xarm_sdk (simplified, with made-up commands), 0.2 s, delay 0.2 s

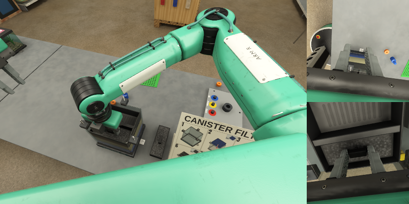R 357 98 147, 0 0 -100, -48 -88 0, 37. L 471 331 316, -1 0 -100, 88 -48 -1, 28. Base. Camera 125 -11 634, 55 -11 -83, -19 -98 0
right.set_servo_cartesian([356.9, 97.8, 147.1, 179.8, 0.0, -28.8])
right.set_gripper_position(286)
left.set_servo_cartesian([470.7, 331.5, 316.5, -179.3, 0.1, 61.5])
left.set_gripper_position(217)
base.move(0.0, 0.0, 0.0)

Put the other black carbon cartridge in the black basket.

right.set_servo_cartesian([356.5, 97.5, 163.7, 179.7, -0.1, -28.8])
right.set_gripper_position(325)
left.set_servo_cartesian([470.5, 331.3, 316.6, -179.3, 0.1, 61.5])
base.move(0.0, 0.1, 0.0)
